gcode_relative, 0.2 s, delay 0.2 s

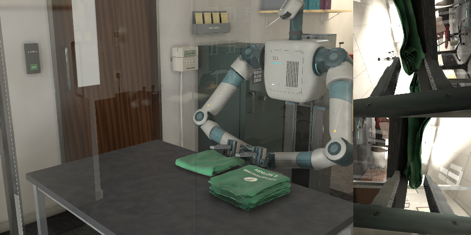R 556 -83 2, 98 0 21, -21 -1 98, 52. L 557 67 2, 98 0 21, 21 0 -98, 52. Base. Camera 1861 1145 610, -64 -73 -23, -75 67 -2

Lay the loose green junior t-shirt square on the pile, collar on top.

T1 G91 G1 X1.4 Y0.0 Z1.8 A-0.2 B1.4 C0.0 S40.1
T2 G91 G1 X0.7 Y0.8 Z1.2 A-0.1 B1.3 C0.0 S40.5
